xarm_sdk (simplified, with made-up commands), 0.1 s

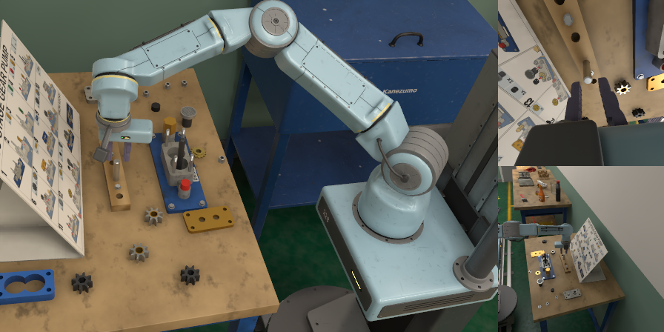R 655 -188 95, 0 0 -100, -98 17 0, 24. Camera 821 788 1071, -32 -65 -69, -94 28 17
arm.set_servo_cartesian([655.3, -187.5, 95.3, -179.9, 0.1, -100.0])
arm.set_gripper_position(284)

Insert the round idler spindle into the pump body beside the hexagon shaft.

arm.set_servo_cartesian([654.9, -187.4, 81.9, -179.9, 0.1, -100.0])
